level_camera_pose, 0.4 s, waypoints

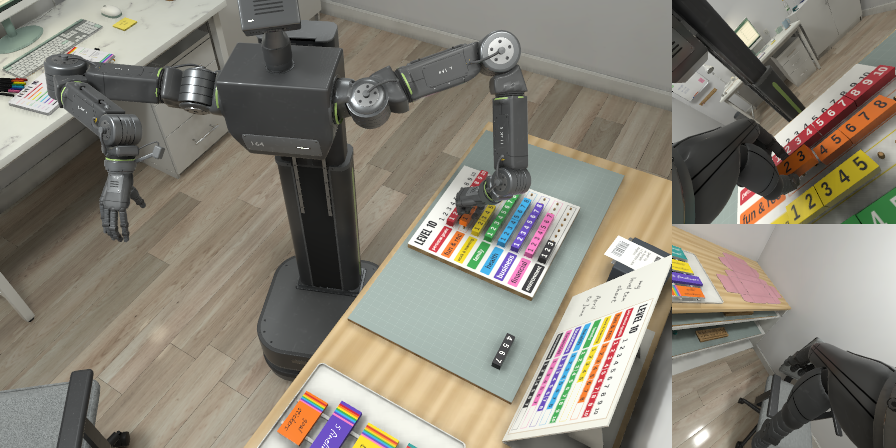R -522 975 908, 0 100 0, -21 0 -98, 81, tips 13 -10 103, 18 89 104, 3 90 105, -11 90 102, -24 88 86. L 257 1212 1092, 0 100 0, 85 0 -53, 8, tips 12 -24 104, 13 -53 105, 6 -37 56, -8 -31 52, -18 -33 45. Base. Camera 2099, -6 75 66, 100 8 0
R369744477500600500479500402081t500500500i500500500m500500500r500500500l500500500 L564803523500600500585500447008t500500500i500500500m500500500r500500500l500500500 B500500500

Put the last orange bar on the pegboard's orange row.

R370744477 L564806523500600500585500448000t501492498i501507498
